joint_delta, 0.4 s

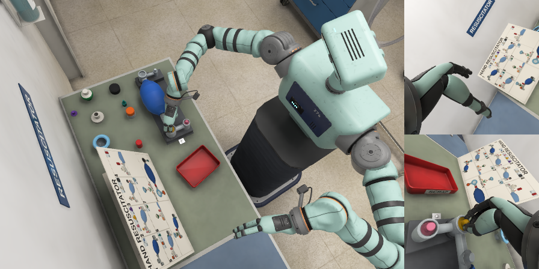R joints 30 61 -19 113 88 -75 20, 495 -258 90, 6 2 -100, 77 63 6, 6, tips 12 30 104, 20 50 105, 5 46 105. L joints 73 81 -33 123 89 -80 61, 519 214 365, 42 -2 -91, -83 39 -39, 81, tips 13 10 103, 20 -89 104, 6 -89 105. Torso joints 238. Base. Camera 719 159 1156, -27 -28 -92, -84 54 8

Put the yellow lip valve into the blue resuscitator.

R501501500501501499504510t500494500i499507500m500508500 Lt500500500i500500500
